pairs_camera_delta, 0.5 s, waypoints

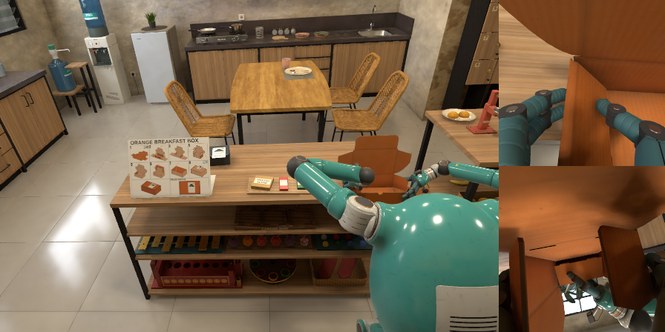R 704 115 1550, -87 46 20, 1 41 -91, 126, tips 0 -85 139, 12 80 142, -12 85 139. L 506 94 1578, 8 22 97, 100 -4 -8, 33, tips 0 25 144, 12 -24 146, -12 -25 146. Base. Camera 1813, -6 -84 -54

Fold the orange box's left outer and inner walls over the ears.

R: position x=+0 y=+0 z=+0 thumb thumb_x=+0 thumb_y=+1 thumb_z=+0 index index_x=+0 index_y=-1 index_z=+0 middle middle_x=+0 middle_y=-1 middle_z=+0 | L: position x=-1 y=+13 z=+9 rotation rx=+1.7 ry=-1.5 rz=+2.0 grip=-13 thumb thumb_x=+0 thumb_y=-8 thumb_z=-1 index index_x=+0 index_y=+8 index_z=-2 middle middle_x=+0 middle_y=+7 middle_z=-1 | base forward=+0 left=+0 turn_left=+0.0
